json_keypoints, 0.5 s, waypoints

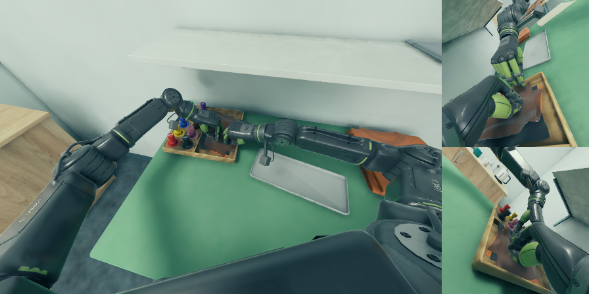R 478 -132 60, 40 24 -89, 46 78 42, 0, tips 16 42 123, 24 52 125, 6 49 124, -10 40 61, -21 40 55. L 518 -85 56, -5 -23 -97, 19 95 -24, 0, tips 15 -42 124, 24 -50 126, 6 -50 125, -10 -40 61, -21 -40 55. Base. Head -12 50. Camera 98 -18 501, 63 -13 -77, -21 -98 0
{"right": {"points": [430.3, -160.4, 166.1, 473.5, -139.8, 55.6, 482.8, -124.1, 63.9], "thumb": [15.7, 42.4, 123.2], "index": [23.5, 51.9, 125.1], "middle": [5.6, 49.3, 124.5], "ring": [-9.6, 40.5, 60.6], "little": [-20.7, 40.0, 54.6]}, "left": {"points": [524.0, -57.5, 172.2, 520.4, -75.8, 53.2, 516.6, -94.8, 57.9], "thumb": [15.4, -42.0, 124.3], "index": [24.2, -50.1, 125.7], "middle": [6.5, -49.6, 124.9], "ring": [-9.9, -40.3, 61.0], "little": [-21.0, -40.0, 55.5]}, "base": [0.0, 0.0, 0.000], "head": [-0.211, 0.872]}

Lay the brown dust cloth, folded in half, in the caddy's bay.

{"right": {"points": [412.9, -132.7, 145.5, 458.5, -114.0, 35.6, 467.0, -97.8, 43.7], "thumb": [15.4, 44.4, 122.1], "index": [23.0, 50.8, 124.7], "middle": [5.4, 48.7, 124.1], "ring": [-10.6, 41.4, 59.7], "little": [-20.7, 41.0, 53.6]}, "left": {"points": [522.5, -56.9, 169.3, 519.5, -77.8, 50.7, 515.8, -97.3, 56.0], "thumb": [15.4, -43.0, 123.3], "index": [23.7, -48.3, 125.3], "middle": [5.5, -49.2, 124.9], "ring": [-9.9, -41.3, 60.0], "little": [-21.2, -40.0, 55.7]}, "base": [0.1, 0.1, 0.000]}
